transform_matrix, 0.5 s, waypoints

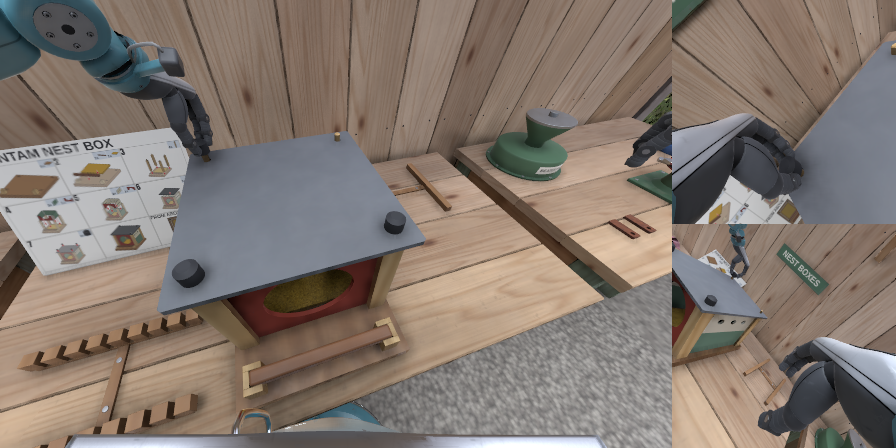R 356 -396 369, 21 15 -97, 79 55 26, 65, tips 15 7 124, 23 87 125, 6 87 125. L 537 254 315, -1 -3 -100, -100 -9 1, 21, tips 14 -26 124, 24 -62 126, 7 -63 125. Base. Head 0 48. Camera 140 0 530, 67 0 -74, 0 -100 0
right matrix: -0.572 0.793 0.209 0.356 0.820 0.552 0.150 -0.396 0.004 0.257 -0.966 0.369; gripper: 0.065; thumb: 0.015 0.007 0.124; index: 0.023 0.087 0.125; middle: 0.006 0.087 0.125
left matrix: 0.093 -0.996 -0.010 0.537 -0.995 -0.092 -0.031 0.254 0.029 0.013 -0.999 0.315; gripper: 0.021; thumb: 0.014 -0.026 0.124; index: 0.024 -0.062 0.126; middle: 0.007 -0.063 0.125
base: 0.000 0.000 0.000
head: 0.001 0.838

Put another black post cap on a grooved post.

right gripper: 0.064; middle: 0.006 0.086 0.125
left matrix: 0.093 -0.996 -0.011 0.537 -0.995 -0.093 -0.030 0.254 0.029 0.014 -0.999 0.307; gripper: 0.006; thumb: 0.016 -0.035 0.122; index: 0.023 -0.057 0.124; middle: 0.006 -0.058 0.124
